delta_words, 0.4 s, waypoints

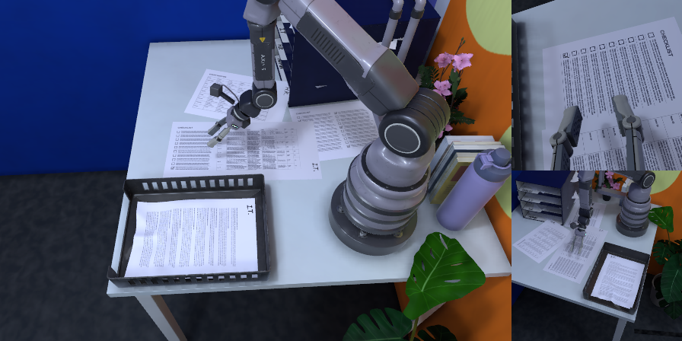R -114 779 684, -67 75 -3, -4 0 100, 30. Camera 857, 0 81 59, 100 0 0

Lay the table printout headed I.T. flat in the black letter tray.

R right 11 down 47 away 19 cw 1
